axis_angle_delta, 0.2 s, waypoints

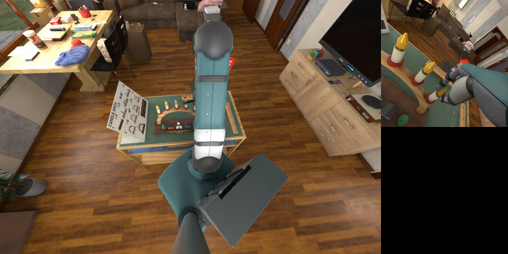R 424 -268 1002, -1 -1 -100, 79 -61 0, 0, tips 5 39 124, 26 54 125, 7 45 70. Base. Camera -9 131 1709, 38 -31 -87, -63 -77 0

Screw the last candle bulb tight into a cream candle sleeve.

position: 0.0 0.0 0.0; rotation: -0.40 0.75 -0.52 0.1; thumb: 1.0 0.7 -0.1; index: -0.4 -0.9 -0.3; middle: 0.0 0.0 -0.1
base: 0.0 0.0 0.0
